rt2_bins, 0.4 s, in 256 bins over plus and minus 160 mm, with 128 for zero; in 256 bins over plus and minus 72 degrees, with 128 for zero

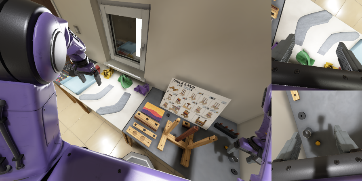R 312 -544 154, -21 -4 -98, 35 93 -12, 74. L 446 370 405, 0 0 -100, 0 100 0, 94. Base. Camera 125 18 788, 63 15 -77, 23 -97 0

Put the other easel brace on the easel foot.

0 63 118 94 136 127 134 53 128 128 128 128 128 128 0 128 128 128
